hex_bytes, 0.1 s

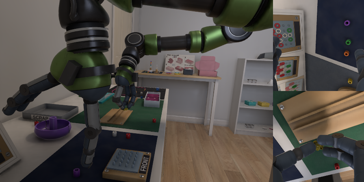R -35 191 650, 0 100 -1, 43 1 90, 6, tips 0 -13 129, 12 7 130, -12 13 131. L -133 128 291, -49 87 11, 85 50 -19, 126, tips 0 75 145, 12 -74 147, -12 -74 147. Base. Camera 233, 1 19 98, 100 -4 0

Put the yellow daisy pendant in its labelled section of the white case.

8429157EF7F97E68E2FFF800800800800800800800800800800800800800800800000800800800800800800800800800800800800
